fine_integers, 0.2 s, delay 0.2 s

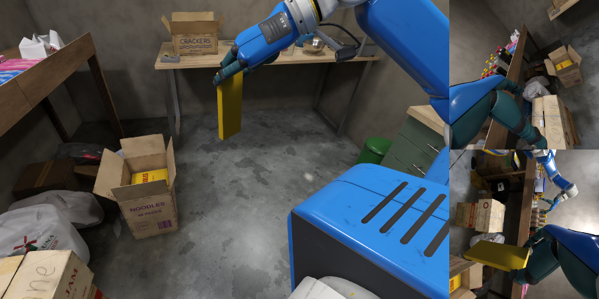R 428 -327 316, 71 0 -71, 0 100 0, 32, tips 15 14 124, 16 78 126, 6 45 63. L 461 194 282, -1 0 -100, -100 0 1, 96, tips 15 12 123, 21 -106 124, 4 -106 125. Base. Head -40 39. Camera 120 -53 470, 60 -50 -63, -64 -77 0
42820,-32686,31644,-7,23549,-59,3214,1538,1447,12420,1587,7845,12563,614,4478,6300,46093,19391,28174,22199,-22176,-52,9600,1521,1197,12310,2117,-10567,12424,410,-10621,12529,0,0,0,-6929,6769

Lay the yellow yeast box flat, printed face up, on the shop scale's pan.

42746,-32764,31671,-6,23553,-67,1686,1626,3471,12051,1754,5763,12169,616,4487,6301,46018,19315,28220,22226,-22196,-46,9600,1521,1196,12311,2117,-10567,12424,410,-10621,12529,3386,-4938,-2570,-6930,6769
